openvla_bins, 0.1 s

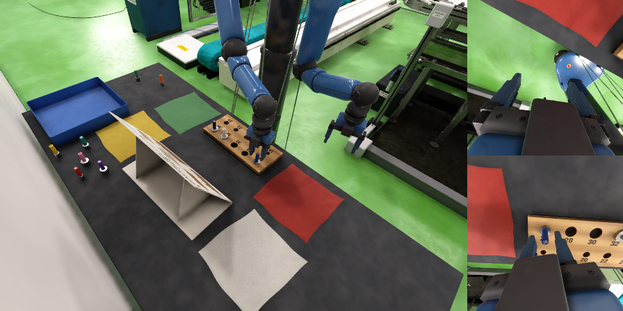R 93 -7 957, -3 67 75, -85 -41 33, 38. L 405 -44 943, -3 66 75, -86 -41 32, 94. Base. Camera 786, 3 -66 -75

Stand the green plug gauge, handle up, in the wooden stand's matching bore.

128 126 125 128 128 128 104 128 128 128 128 128 128 255 128 128 128
